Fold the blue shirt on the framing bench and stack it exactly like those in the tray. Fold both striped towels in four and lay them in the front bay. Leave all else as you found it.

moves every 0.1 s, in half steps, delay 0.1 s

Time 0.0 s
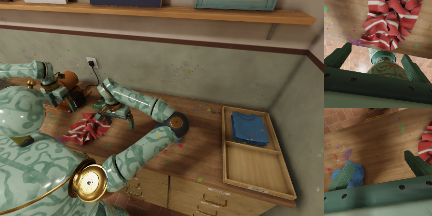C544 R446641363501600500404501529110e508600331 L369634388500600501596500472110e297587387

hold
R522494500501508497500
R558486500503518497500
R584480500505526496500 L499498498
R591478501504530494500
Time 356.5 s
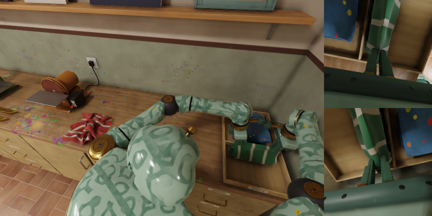C544 R627661342500600504527497596013e591610277 L590661352530595496474504403007e503612369

R488530460485500506500 L488528460487504505500
R487530462484500504500 L487530462487504505500
R486528460486500503500 L487530462486504503500
R486526460486500503500 L487528462486504503500
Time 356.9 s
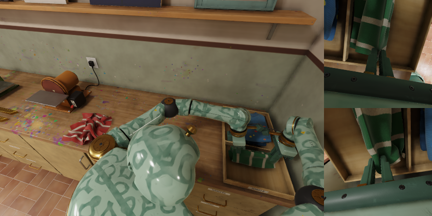C544 R624667334496600493527507596013e594611273 L588667344526595486471494404007e503617370

R487524462489500505500 L487524462488504503500
R487520464489500505500 L487518464491504504500
R489516463491500504500 L488516466491504504500
R489514463490500502500 L487516464490504502500
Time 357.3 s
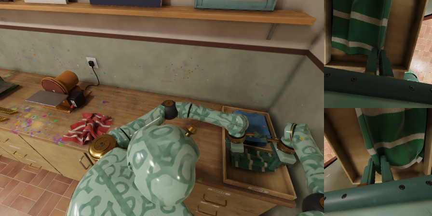C544 R622672326494599485527516595013e597612268 L585672337524595478469486406007e503621371

R487516464490500502500 L487516464490502502500
R488516466490500502500 L488516466493502503500
R491514473493500503500 L491516473494502502500
R494512481494498502500 L492514482494502502500
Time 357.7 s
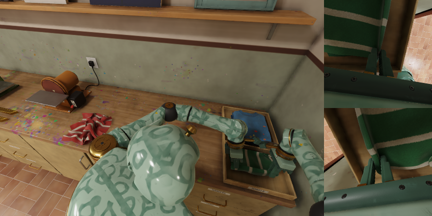C544 R620675320493598479527522594013e599612264 L583675331522593472468480407007e503624371

R494508492
L497502497
hold
hold
hold
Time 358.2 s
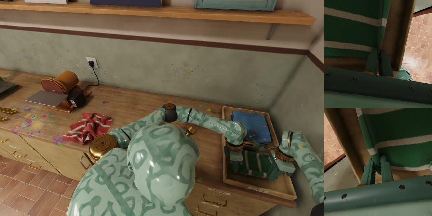C544 R619677318492597477526524593013e599613263 L583677328521593470467478408007e504626371

hold
R499498498500500500505 L499500498500500500503
R498500496500500500510 L498500496500500500512
R498500494500500500505 L498500496
R498500494500500500505 L498500496500500500509
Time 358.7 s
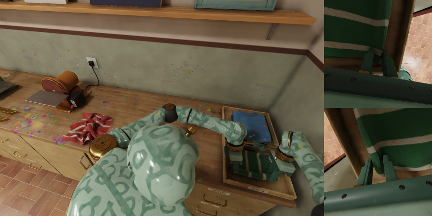C544 R619677317492597477526524593023e600613263 L583678328521593470467477408019e504626371

R498500496 L498500494
R498500494 L497500493
R496500491498500501500 L496500491497502499500
R495498487496500502500 L495498487496502500500
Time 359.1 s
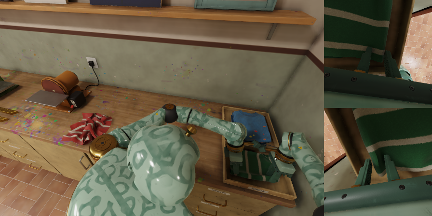C544 R619678316492597477526525593028e600613262 L582678327521593470467477408028e504626370

R494498485494500502500 L494498485494502502500
R495498483492500501500 L494498485494502502500
R495498483494500500500 L493498483494502502500
R494494485494500502500 L493494483494502500500
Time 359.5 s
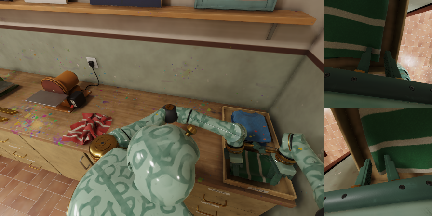C544 R618678314491596473526528592028e600612261 L581678324520592466466474410028e504627370

R495478487 L495480487
R496464491 L496464491498500501503
R497454493 L496454491
R498454494500500500509 L496454495502500499510
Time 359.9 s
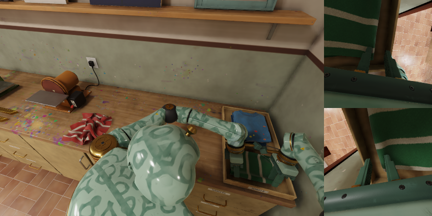C544 R617674311490595471525531592028e600610260 L581674322519591463466471411028e504625370

R499458513506500498500 L491460515506498500500e490462506
R502462532511500495508 L485462537513496499507
R503462544516500496500 L481462549516496498500
R503462544517502495507 L482464551516496498508
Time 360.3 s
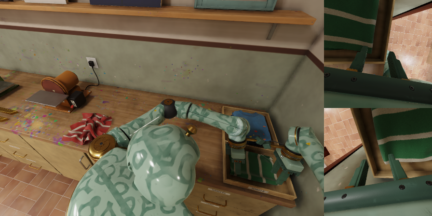C544 R617665314491596475526527593045e599605260 L579666325520593468467475409045e502618371

R503462544517502495500 L484464550516496498500
R505462543517500495508 L483462548516496498507
R503464544517500495500 L481462549516496498500
R502466542516500496500 L482466546514496498500
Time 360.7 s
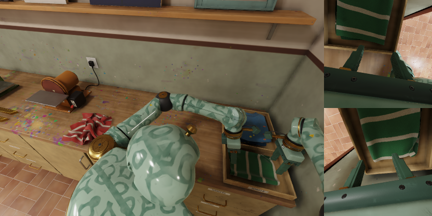C544 R618658323494599487527515595060e597603262 L576658335523595480469487406060e497611375

R502478527509500496500 L489478531511496500500
hold
hold
L499498498
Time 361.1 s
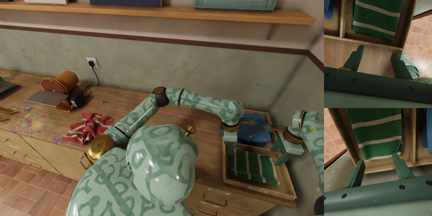C544 R619653329496600493527507596060e596602265 L573653342524596487471494404060e494606377

hold
B498504501
B495510502
R496496500 B491517504
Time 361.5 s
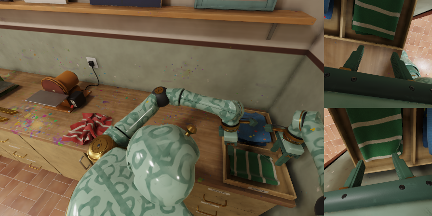C544 R619653329496600494527507596060e595602265 L573653342523596487472494404060e493606377

B488524506
B484531508
B481538509
B478543511
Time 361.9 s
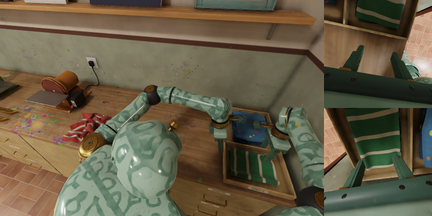C544 R608653334496600493526507596060e585602270 L562653347524596488473494404060e482606381

B476547512
B474550513
B473553513
B472555513
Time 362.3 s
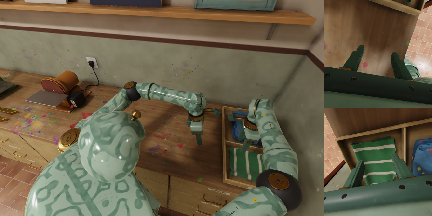C544 R584653346497600493522507597060e565602281 L538653356524596488476494403060e457606388

B471556514
B471556514
B472555514
B473553513
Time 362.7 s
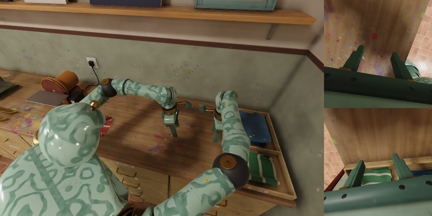C544 R556653358497600493519507598060e539602293 L509653367525596489480494402060e428606395

B475549512
B477546511
B479541510
B482535509
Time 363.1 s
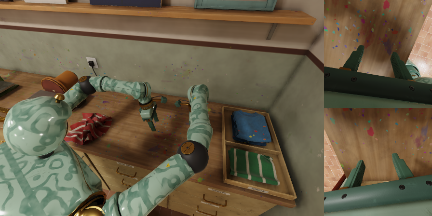C544 R530653369497600493515507599060e516602302 L483653376525596490484494402060e401606401

B486528507
B489522506
B492515504
B496508502
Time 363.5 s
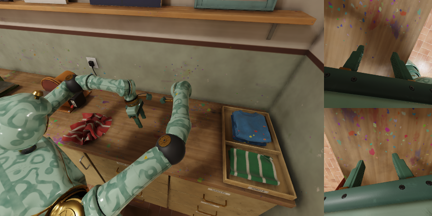C544 R515653375498600493513507599060e501601308 L468653381525596491486494401060e384606404

hold
hold
hold
hold
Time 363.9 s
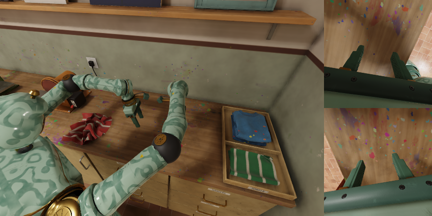C544 R512653375498600493513507599060e499602309 L465653381525596491486494401060e382606404

R460498514502502504500 L462498513502502504500
R426500530504504509497 L428500530504504509497
R404500540505504511500 L408500540505504511500
R404500540506506510500 L406500539505504513500
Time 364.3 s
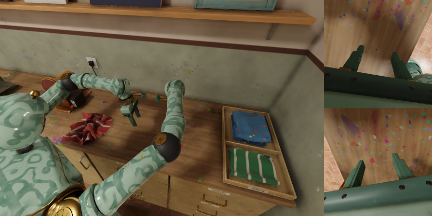C544 R505653378494600494514507599057e498602310 L459653384523597492485495401060e376605407

R407500536506506510500 L409500537505504513500
R409500535506506510500 L409498537505504513500
R408500538505506511500 L408500538503504514500
R406500539505504511496 L408500538503506514497
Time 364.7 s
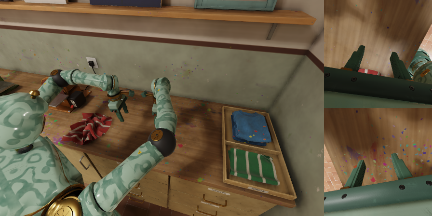C544 R486653386488599498517504598057e495603315 L440653392515599495483498402057e362604413

R408498538506504510500 L409498537505506513500
R407500536506506510495 L409498537505504513500
R409500537505506511500 L409498537505504513500
R408500538505506511500 L408500538505504513500
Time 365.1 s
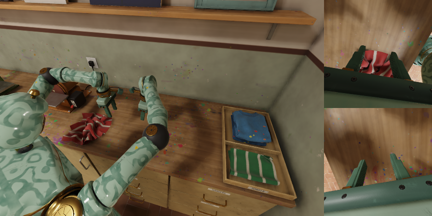C544 R467654394481598502521502598052e490606322 L421653400506600498479499402054e347602416

R408500538507506512500 L408500538505504513500
R407498536507504512500 L409498537503504514496
R409498535506504510500 L409498537503506514500
R409500537505506511494 L410500539505506513497
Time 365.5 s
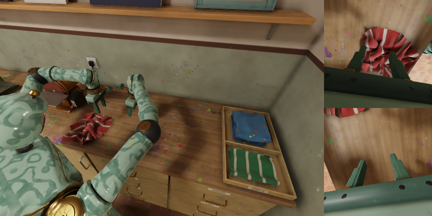C544 R448654402473596506524500597052e482609330 L403653408498600501477501403050e332603416

R408512538505504511500 L411510537506504515500
R407524536505504511497 L415518535504502516496
R409532535503504512500 L419524535504502516500
R409530535503504512497 L419524535504504516497
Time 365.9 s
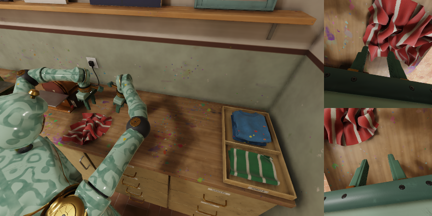C544 R429656410466594510527500596043e472613337 L385655415489599504474501404043e319605414

R407530536505502511500 L419522535504504516500
R412528534505502511500 L424520531503504514500
R444518521 L452514520504502509500
hold
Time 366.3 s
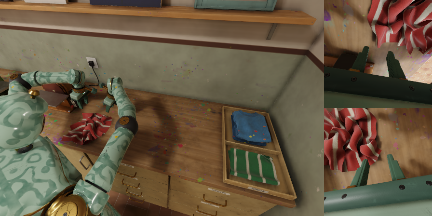C544 R410663418459591512529501596040e458619344 L369660423479598507471501404040e308609411

R502500499
hold
L499498498
hold
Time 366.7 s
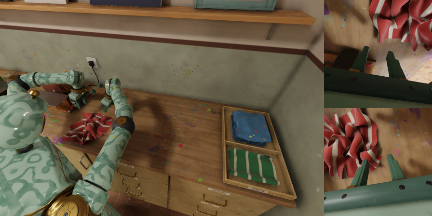C544 R408664419458590513529500596040e456620344 L367661423477597508471501404040e307610411

R498508501500498500500 L499510503498500501497
R495526504499494498500 L497534510498498501497
R490542508497490499504 L494552518496498502500
R489548509497488499500 L493556520496498502500
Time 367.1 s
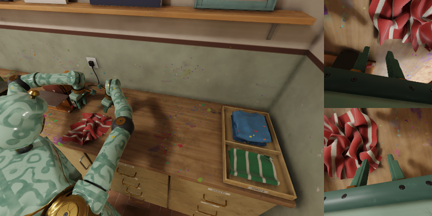C544 R407666419458590512528500596040e454621345 L366664424477597507471500404037e307612411

R492544508499490498500 L495550513
R496538502 L497540503
R498530496 L498530496499500498500
R500522494500500500500 L499524492
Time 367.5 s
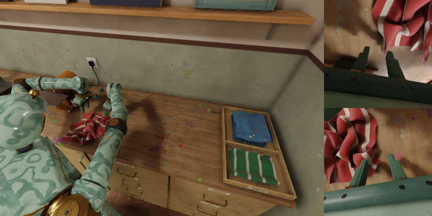C544 R406676421458591508521502598044e447626346 L365675427476597505472498404037e307617412

R500516496 L496520491
R500512494 L496520491
R500512494 L496520491
R500512494 L498520490
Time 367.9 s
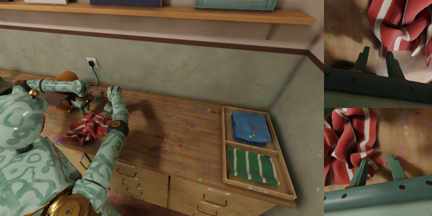C544 R406680420458591507521502598044e448628346 L365679426477597505472498404037e307619412

R500512496 L499516492
R500510496 L500512494
R498508496 L498510496
R499506498 L499508498
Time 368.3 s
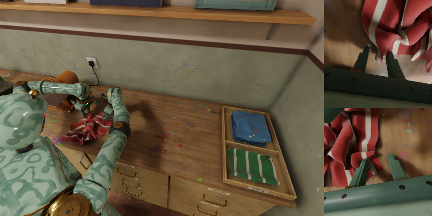C544 R406682419458591508521502598044e450630346 L364683424477597505472498404037e306621412

R499506498 L499506498
hold
hold
hold
L498500496500500500507
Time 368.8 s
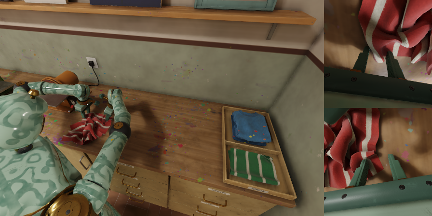C544 R406683419458590507521502598044e450630346 L364684424477597505472498404037e306621412

L497500493501500502515
L496500491
L498500490500500500508
L498500490
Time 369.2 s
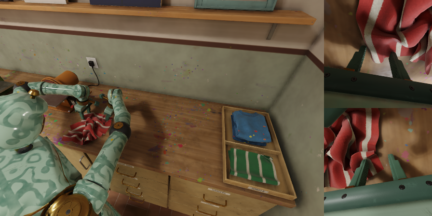C544 R406683419458590507521502598044e450630346 L364684423476597505472498404052e306621412

L495500489500500500508
L495500489
L497498493
L498486494
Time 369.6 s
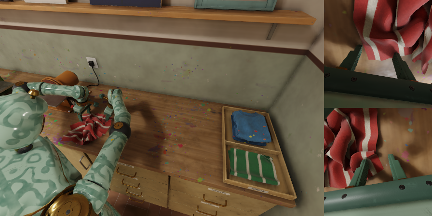C544 R406683419458590507521502598044e450630346 L363684421476597505472498404068e305621412

L499476498500500500490
L502478504500500500488
L503490507500500500485
L506498510
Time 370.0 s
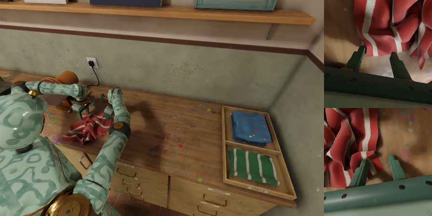C544 R406683419458590507521502598044e450630346 L363681421476597505472498404056e305620411

L506502510
L503506507
L501512502
L500516500
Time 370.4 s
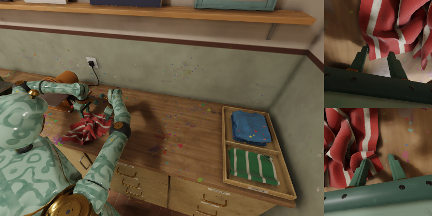C544 R406683419458590507521502598044e450630346 L364682423476597505472498404044e306620412

L499516498
L500510500
hold
L500500500500500500497
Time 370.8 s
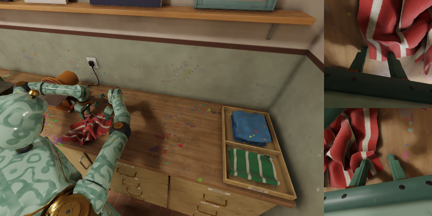C544 R406683419458590507521502598044e450630346 L364684423476597505472498404045e306621412

L500500500500500500509
hold
hold
L499500498
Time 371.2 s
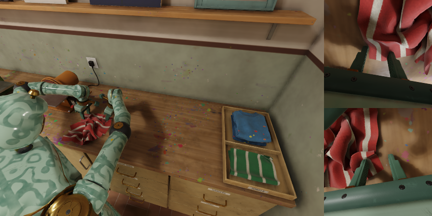C544 R406683419458590507521502598044e450630346 L364684423476597505472498404043e306621412

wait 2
R499504498502500499494 L499500498500500500492
R498504496502500499487 L498500496500500500490
R498504494 L498500494500500500494
R498504494500500500494 L498502494500500500490
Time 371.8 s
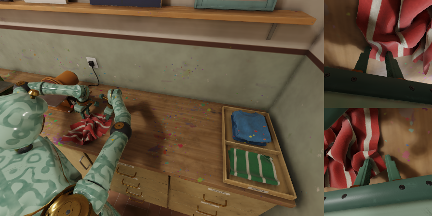C544 R405683418458590508521502598031e451630346 L364684422476597505472498404034e306621412

R500504494 L498502494
R500504494500500500492 L498502494500500500494
R498504494 L497500493
R498504494500500500494 L498502494500500500493
